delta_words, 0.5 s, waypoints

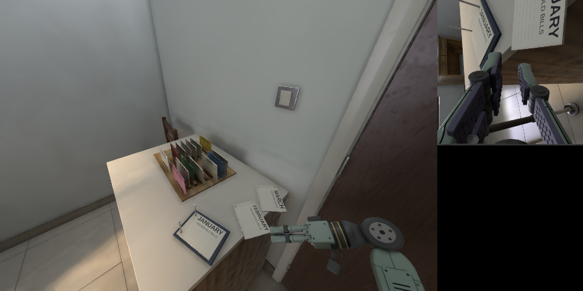R 191 490 261, -85 48 24, 52 83 20, 18. Base. Camera 552, 0 50 86, 100 0 0

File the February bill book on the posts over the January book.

R right 51 down 39 away 6 tipnear 3 cw 15 tipleft 21
